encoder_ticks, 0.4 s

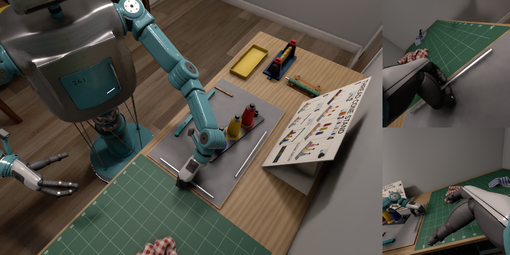R joints 5 64 2 132 75 -40 64, 448 -205 209, 10 86 -50, 99 -12 0, 96, tips 15 -12 123, 21 106 124, 4 106 125. L joints 69 14 -53 42 84 -69 -59, 612 108 6, -6 -2 -100, -29 96 0, 7, tips 18 -31 106, 18 -62 108, 6 -43 74. Torso joints 284. Base. Camera 878 -73 860, -44 33 -84, 59 81 1
2103,2774,2069,3549,2900,1597,2782,96,15,-12,123,21,106,124,4,106,125,2836,2206,1446,2528,3001,1265,1372,7,18,-31,106,18,-62,108,6,-43,74,284,0,0,2048

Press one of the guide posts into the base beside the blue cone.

2104,2774,2068,3549,2899,1596,2782,96,15,-12,123,21,106,124,4,106,125,2836,2205,1446,2526,3000,1265,1371,0,18,-36,106,19,-54,108,6,-43,74,284,0,0,2048
